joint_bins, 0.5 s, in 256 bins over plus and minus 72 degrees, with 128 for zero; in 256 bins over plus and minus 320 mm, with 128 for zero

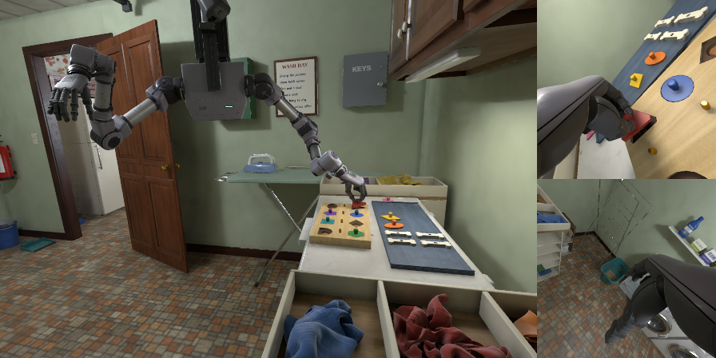R joints 36 42 127 48 -115 26, 487 -386 488, 0 0 -100, 100 0 0, 96, tips 15 -12 123, 26 105 124, 5 106 125, -16 106 122, -40 102 103. L joints -34 44 96 -9 -59 88, 264 611 70, -8 16 -98, -52 -85 -10, 7, tips 15 -37 123, 22 -59 125, 5 -57 125, -12 -43 56, -28 -40 51. Torso joints 792. Base. Camera 1419 128 460, -97 7 -22, 8 100 -5

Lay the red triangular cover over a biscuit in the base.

128 128 128 128 128 128 255 128 128 128 128 128 128 128 128 128 128 128 128 128 128 128 130 125 125 126 130 125 0 128 128 128 128 128 128 128 128 128 128 128 128 128 128 128 128 128 128 128
